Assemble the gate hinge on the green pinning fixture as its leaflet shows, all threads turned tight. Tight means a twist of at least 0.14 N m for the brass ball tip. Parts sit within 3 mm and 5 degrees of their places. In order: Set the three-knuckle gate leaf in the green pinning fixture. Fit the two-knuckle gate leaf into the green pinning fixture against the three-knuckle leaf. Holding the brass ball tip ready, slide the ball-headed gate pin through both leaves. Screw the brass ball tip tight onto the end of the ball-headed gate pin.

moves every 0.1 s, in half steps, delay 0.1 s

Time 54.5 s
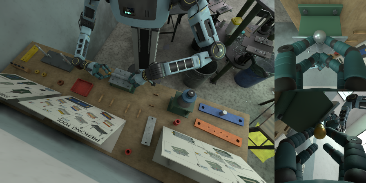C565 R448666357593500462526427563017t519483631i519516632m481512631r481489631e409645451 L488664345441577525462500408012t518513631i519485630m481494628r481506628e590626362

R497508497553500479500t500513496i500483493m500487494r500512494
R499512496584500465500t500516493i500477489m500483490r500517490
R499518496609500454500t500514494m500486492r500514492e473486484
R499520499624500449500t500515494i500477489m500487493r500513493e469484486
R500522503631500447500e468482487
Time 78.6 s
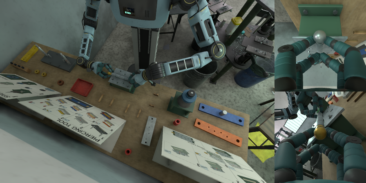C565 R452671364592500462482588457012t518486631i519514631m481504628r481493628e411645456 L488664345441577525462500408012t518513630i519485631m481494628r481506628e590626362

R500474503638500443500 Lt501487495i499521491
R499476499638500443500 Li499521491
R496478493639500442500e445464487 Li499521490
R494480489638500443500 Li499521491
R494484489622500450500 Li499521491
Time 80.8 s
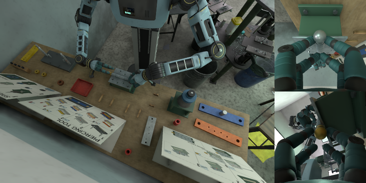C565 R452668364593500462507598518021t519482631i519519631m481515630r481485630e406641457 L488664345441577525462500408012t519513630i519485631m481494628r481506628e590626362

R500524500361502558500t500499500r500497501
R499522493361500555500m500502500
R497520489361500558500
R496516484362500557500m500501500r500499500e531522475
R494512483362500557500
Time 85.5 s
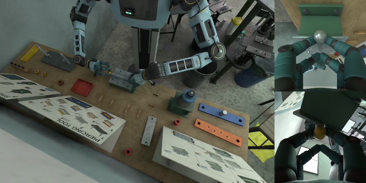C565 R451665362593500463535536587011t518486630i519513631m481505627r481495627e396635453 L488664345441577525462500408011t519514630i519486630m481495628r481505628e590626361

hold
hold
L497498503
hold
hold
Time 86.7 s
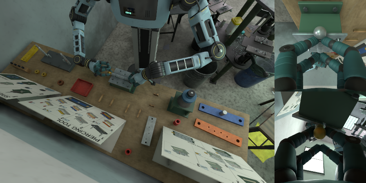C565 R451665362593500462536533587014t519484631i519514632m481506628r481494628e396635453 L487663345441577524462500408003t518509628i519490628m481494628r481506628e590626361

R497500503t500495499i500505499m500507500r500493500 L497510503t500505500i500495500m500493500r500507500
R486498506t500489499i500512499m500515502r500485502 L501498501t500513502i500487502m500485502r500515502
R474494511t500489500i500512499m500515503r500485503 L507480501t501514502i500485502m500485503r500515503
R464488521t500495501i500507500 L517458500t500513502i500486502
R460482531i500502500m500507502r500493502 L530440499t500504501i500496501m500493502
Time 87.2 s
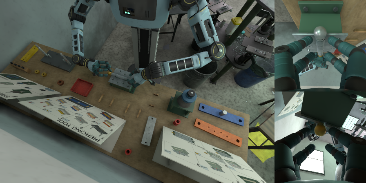C565 R447664363592500462536533587037t519472631i519526631m481522630r481478630e395633455 L488661345441577525462500408036t519526631i519474631m481478630r481522630e591625361

R474464542t500503500 L541432496i500501500r500504500
R494446551e484456549 L551432495t500498500r500502500
R511434554r500499500e494458559 L548444495i500502500m500499500
R516434554e499460557 L540456498
R515446544 L524474499
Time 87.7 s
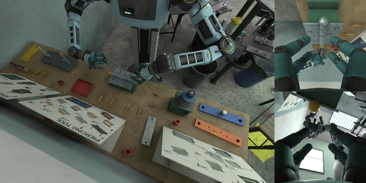C565 R445654373592501462536533587034t519475631i519526631m481525631r481475631e392624465 L497648344441577524462500408035t518525631i519474631m481475631r481525631e598618362

R512460533
R507476518
hold
hold
hold
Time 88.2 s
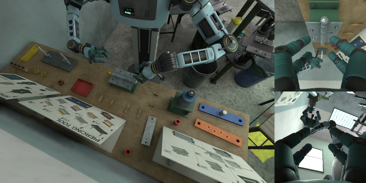C565 R446648377592500462536533587034t519475631i519526631m481525631r481475631e392620469 L498647344441577525462500408034t518525631i519475631m481475631r481525631e599617362

hold
hold
hold
hold
hold
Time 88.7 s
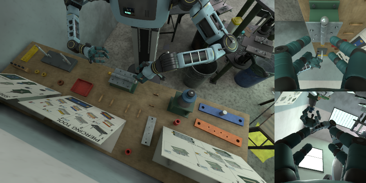C565 R446648377592500462536533587034t519475631i519526631m481525631r481475631e392620469 L498647344441577525462500408034t518525631i519475631m481475631r481525631e599617362

hold
hold
hold
hold
hold
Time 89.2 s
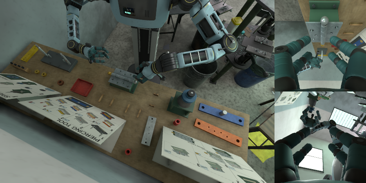C565 R446648377592500462536533587034t519475631i519526631m481525631r481475631e392620469 L498647344441577525462500408034t518525631i519475631m481475631r481525631e599617362

done
